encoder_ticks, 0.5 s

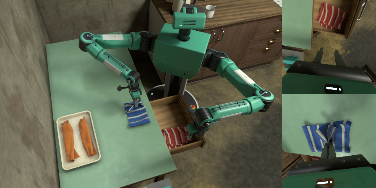R joints 112 52 -115 134 80 -61 135, 465 -166 857, 27 20 -94, -73 -59 -33, 4. L joints 105 44 -94 95 102 -96 -90, 608 238 971, -1 -1 -100, -63 78 0, 39. Torso joints 499. Base. Camera 1273 153 2139, -57 -20 -80, -36 93 2
3322,2640,734,3573,2953,1352,3585,4,3248,2551,983,3130,3214,958,1027,39,499,0,0,2048

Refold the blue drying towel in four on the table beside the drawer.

3296,2713,699,3642,2846,1382,3614,6,3248,2551,983,3130,3214,958,1027,39,499,0,0,2048
